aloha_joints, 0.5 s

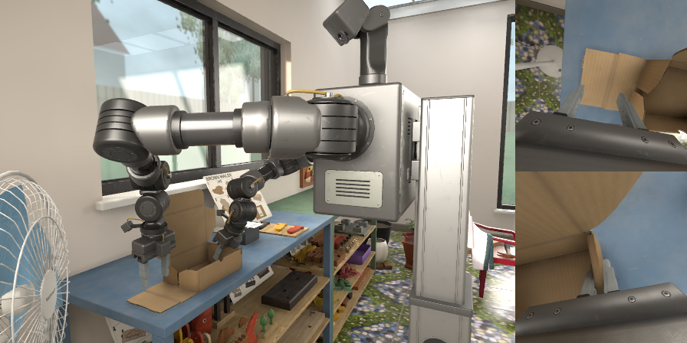R joints 76 11 -106 87 -60 -44 -19, 594 -78 26, 54 -1 -84, 0 -100 1, 9. L joints 92 32 -118 94 -55 -3 -29, 559 244 73, 12 -9 -99, -2 -100 9, 60. Torso joints 777. Base. Camera -152 871 447, 52 -85 -10, -86 -52 -1
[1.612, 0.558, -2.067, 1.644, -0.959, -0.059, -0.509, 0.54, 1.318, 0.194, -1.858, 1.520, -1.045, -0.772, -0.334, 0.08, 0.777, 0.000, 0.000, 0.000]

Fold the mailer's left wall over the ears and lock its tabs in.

[1.544, 0.499, -2.102, 1.408, -0.969, 0.101, -0.640, 0.54, 1.289, 0.190, -1.904, 1.518, -0.962, -0.868, -0.359, 0.00, 0.776, 0.000, 0.000, 0.000]
